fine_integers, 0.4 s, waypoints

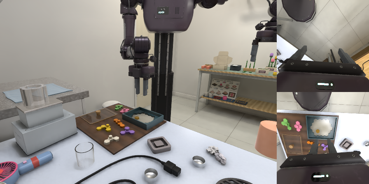R 421 -140 160, 0 0 -100, 54 84 0, 30. L 361 423 305, 0 0 -100, 0 100 0, 110. Base. Camera 1109 -116 370, -96 -5 -29, -5 100 0
42095,-14034,15977,-8783,-30118,-46,2994,36118,42274,30487,0,-31396,36,11000,0,0,0

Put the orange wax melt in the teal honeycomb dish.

44983,-24699,5545,-14087,-28125,-40,2994,36141,42266,30474,2,-31405,19,11000,-2,16,3
